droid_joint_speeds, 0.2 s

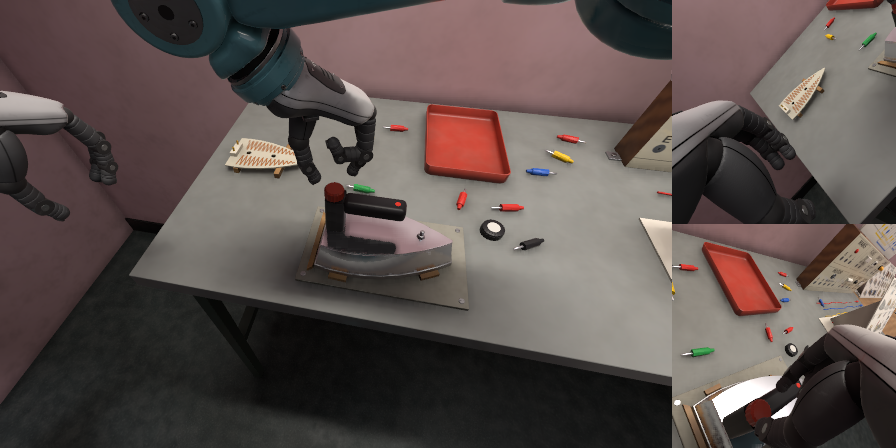R joints 133 -2 -105 83 105 -113 157, 500 -36 954, 0 0 -100, 18 -98 0, 19, tips 15 23 124, 16 70 125, 6 44 74. L joints 79 62 -36 128 77 -90 31, 489 246 961, 1 0 -100, -91 42 -1, 42, tips 15 -18 124, 24 -75 125, 6 -75 125. Torso joints 161. Base. Camera 212 -8 1206, 63 -7 -77, -10 -99 0

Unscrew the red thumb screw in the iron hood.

[-0.24, 0.02, 0.01, 0.12, -0.17, 0.05, 0.17, 0.86, -0.004, 0.005, -0.001, -0.004, -0.006, -0.001, 0.000, -0.001, -0.005, 0.01, 0.00, 0.01, 0.01, 0.01, -0.01, 0.01, 0.56, 0.000, 0.000, 0.000, 0.000, 0.000, 0.000, 0.000, 0.000, 0.000, -0.003, 0.000, 0.000, 0.00]
